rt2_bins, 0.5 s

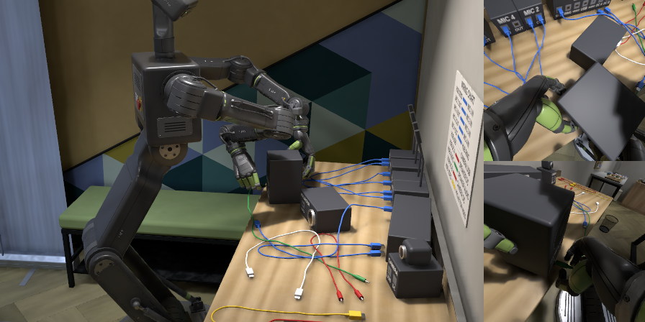R 325 -35 29, 40 -11 -91, -23 -97 2, 11, tips 18 29 107, 18 65 108, 6 44 76, -10 41 64, -21 39 59. L 442 -42 91, -62 -13 -78, -68 58 45, 69, tips 14 -4 125, 24 -87 126, 7 -89 125, -10 -40 66, -21 -39 60. Base. Camera -276 -1715 794, 28 89 -35, 95 -31 0

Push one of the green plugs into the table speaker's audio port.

0 119 131 129 128 128 128 229 128 128 128 128 128 128 128 128 127 128 128 129 128 128 128 129 128 132 128 128 128 69 128 128 128 128 126 128 128 128 128 128 128 128 128 128 128 128 128 128
